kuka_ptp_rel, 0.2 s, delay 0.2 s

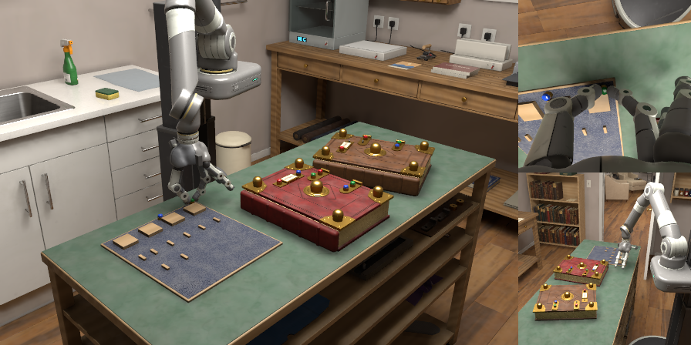R joints 73 46 12 106 -27 35 -125, 295 -471 898, 0 0 -100, 38 92 0, 7, tips 0 -17 176, 30 119 162, 0 14 178, -30 118 162. Torso joints 868. Base. Camera 1200 -1557 1616, -48 77 -42, 85 53 0

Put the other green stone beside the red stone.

PTP_REL {A1 -0.93, A2 -4.12, A3 0.80, A4 2.54, A5 0.63, A6 1.70, A7 1.07}
GRIP(0.0)
SET_thumb({thumb_x 0.0, thumb_y 1.2, thumb_z -0.8})
SET_index({index_x 0.0, index_y -2.8, index_z 1.8})
SET_middle({middle_x 0.0, middle_y -4.0, middle_z -1.4})
SET_ring({ring_x 0.0, ring_y -2.1, ring_z 2.1})
